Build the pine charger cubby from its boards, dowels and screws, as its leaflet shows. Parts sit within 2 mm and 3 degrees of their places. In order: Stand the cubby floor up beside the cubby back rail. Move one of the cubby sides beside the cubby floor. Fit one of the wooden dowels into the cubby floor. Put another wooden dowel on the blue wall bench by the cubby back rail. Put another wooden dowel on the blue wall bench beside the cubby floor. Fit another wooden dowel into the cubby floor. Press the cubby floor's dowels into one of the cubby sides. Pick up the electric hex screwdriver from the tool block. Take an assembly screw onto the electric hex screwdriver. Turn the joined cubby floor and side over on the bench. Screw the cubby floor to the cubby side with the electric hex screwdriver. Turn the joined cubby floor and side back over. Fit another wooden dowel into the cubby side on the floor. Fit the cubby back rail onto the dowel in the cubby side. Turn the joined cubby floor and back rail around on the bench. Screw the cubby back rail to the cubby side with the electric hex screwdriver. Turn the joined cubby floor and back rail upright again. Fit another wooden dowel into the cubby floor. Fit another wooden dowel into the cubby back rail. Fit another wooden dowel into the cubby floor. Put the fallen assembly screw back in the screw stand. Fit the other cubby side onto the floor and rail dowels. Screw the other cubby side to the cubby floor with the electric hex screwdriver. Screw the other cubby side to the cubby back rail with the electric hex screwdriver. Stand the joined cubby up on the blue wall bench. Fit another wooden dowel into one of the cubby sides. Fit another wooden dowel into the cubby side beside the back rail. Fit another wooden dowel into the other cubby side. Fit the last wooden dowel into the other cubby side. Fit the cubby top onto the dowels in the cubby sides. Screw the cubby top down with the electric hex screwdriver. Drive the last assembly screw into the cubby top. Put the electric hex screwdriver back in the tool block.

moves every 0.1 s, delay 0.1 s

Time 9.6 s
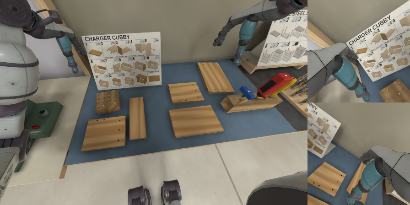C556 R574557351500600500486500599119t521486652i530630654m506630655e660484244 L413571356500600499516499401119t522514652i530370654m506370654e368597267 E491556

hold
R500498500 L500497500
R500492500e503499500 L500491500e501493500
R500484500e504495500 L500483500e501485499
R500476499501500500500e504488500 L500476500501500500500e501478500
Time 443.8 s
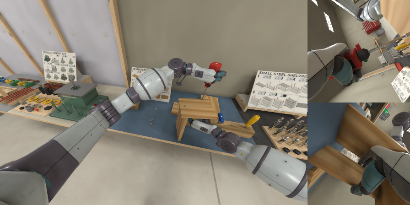C542 R573634371507501600400503507073t521510653i530603655m505603655e652597223 L591563378595503532468513594000t513445641i527462631m508457597e441594334 E513541

hold
L500506499
hold
Rt501543492m501484497
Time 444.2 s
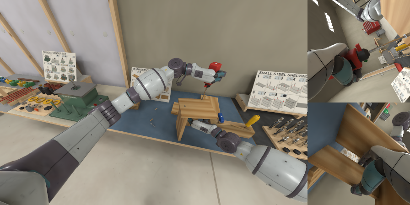C542 R573634371507501600400503507073t521510653i530603655m505604655e652597223 L591564378595504531469514594000t513444641i527462631m507457597e441594334 E513541

L500506500
hold
L500506499
L499506499
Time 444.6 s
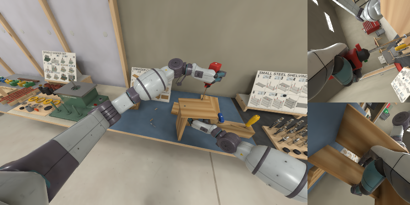C542 R573634371508501600400503507073t521510653i530604655m506604655e652597223 L591564379595504532468513594000t513444641i527461631m507457596e440595334 E513541

hold
hold
L500507500
hold
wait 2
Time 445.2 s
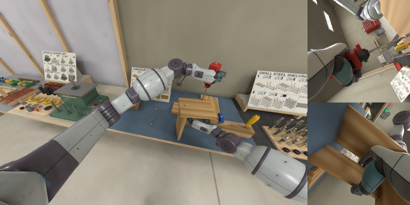C542 R573634371508501600400502508073t521510653i530604655m506604655e652598223 L591564379594504533467513594000t513444641i527461631m507457596e440595334 E513541

L500508499
hold
hold
L499508500500504499500
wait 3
L498506500499504498500
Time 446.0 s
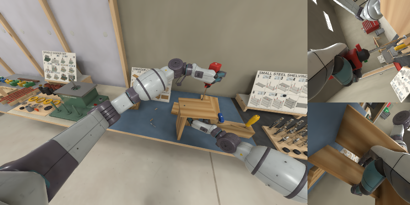C542 R573634371508501600400502508073t521510653i530604655m506604655e652598223 L591564379594504533467513593000t513444641i527461631m507457596e440594334 E513541

L496505500499504496500
L496505500
hold
L503507498501504502500
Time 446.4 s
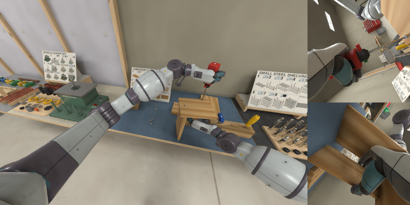C542 R573634371508501600400502508073t521510653i530604655m506604655e652598223 L590564379595502533467515593000t513444641i527461631m507457596e440596333 E513541

L506508497501504504500
L505508497501504503500
hold
L497507500499504499500
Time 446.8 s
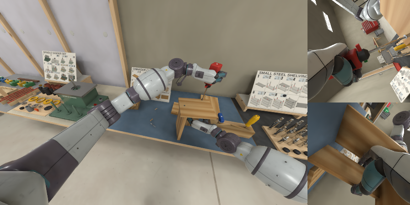C542 R573634371508501600400502508073t521510653i530604655m506604655e651598223 L592564378594505533467512594000t513444641i527461631m507457596e440594335 E513541

L496506501499504497500
L497507501
hold
Rt503542492 L498507501499504498500
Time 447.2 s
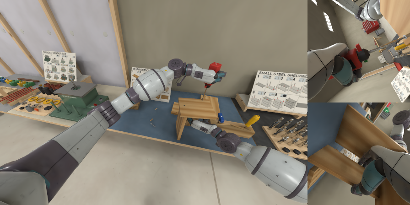C542 R573634371508501600400502508073t521510653i530604655m506604655e652598223 L591564378595504532467513594000t513444641i527461631m507457596e440595334 E513541

L496507501498504497500
hold
hold
L503508498501503501500
